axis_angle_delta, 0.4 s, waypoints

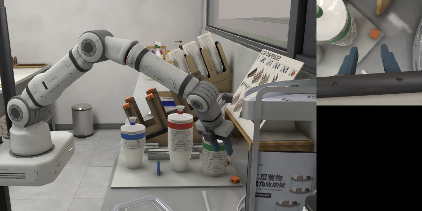R 756 -169 141, 33 37 -87, 76 -66 1, 40. Camera 602 -1214 573, -5 96 -26, 100 5 -1

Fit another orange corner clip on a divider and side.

position: 3.4 1.4 -8.1; rotation: 0.75 0.01 -0.66 1.0
